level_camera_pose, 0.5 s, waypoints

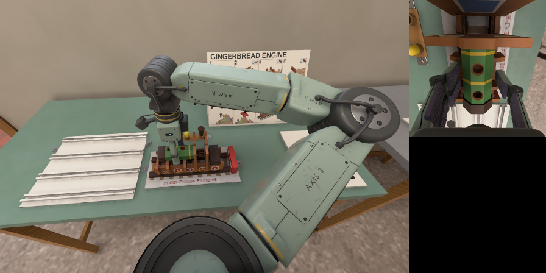R -90 405 305, 0 100 0, 8 0 -100, 58. Base. Head -5 48. Camera 499, 0 74 67, 100 0 0
R477601326500600500508500400058 B500500500 E500500

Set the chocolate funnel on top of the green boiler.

R478588327
